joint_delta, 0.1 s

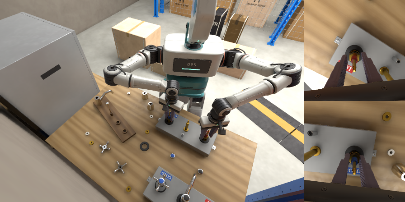R joints 101 33 -96 122 -82 85 -65, 348 -97 81, 0 0 -100, -46 -89 0, 25. L joints 115 27 -116 101 -70 73 -99, 447 111 89, 0 0 -100, 25 -97 0, 38. Torso joints 340. Base. Camera 863 -117 870, -62 -10 -78, -13 99 -3

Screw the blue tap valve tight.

R508502490500505492773490 L518490475496522484764500
